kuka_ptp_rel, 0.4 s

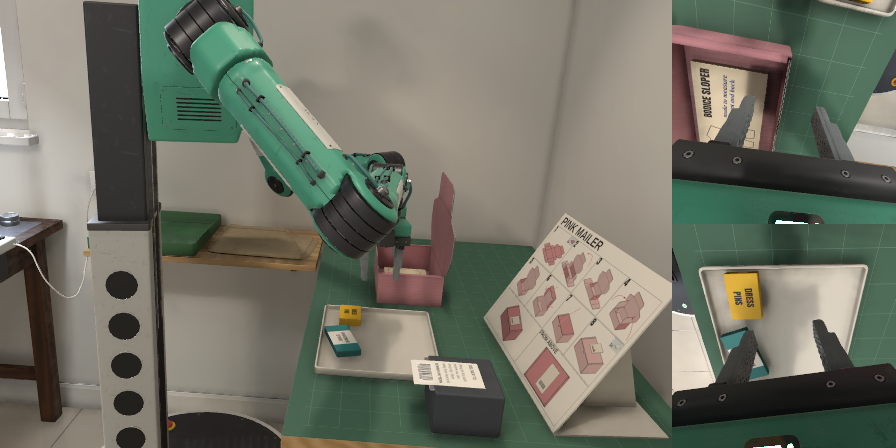R joints 41 38 -76 114 49 -89 -16, 427 -138 121, 0 0 -100, 100 -4 0, 60. L joints 25 12 -52 101 28 -106 -45, 462 21 119, 0 0 -100, -98 19 0, 61. Torso joints 795. Base. Camera 134 -1263 577, 16 94 -29, 99 -15 5

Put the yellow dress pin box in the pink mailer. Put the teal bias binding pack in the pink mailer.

R: PTP_REL {A1 -4.59, A2 12.11, A3 -1.78, A4 8.52, A5 -2.76, A6 5.82, A7 -5.21}
R: GRIP(68.5)
L: PTP_REL {A1 -2.40, A2 -8.03, A3 -6.99, A4 -2.00, A5 -5.37, A6 -0.58, A7 6.77}
L: GRIP(69.8)
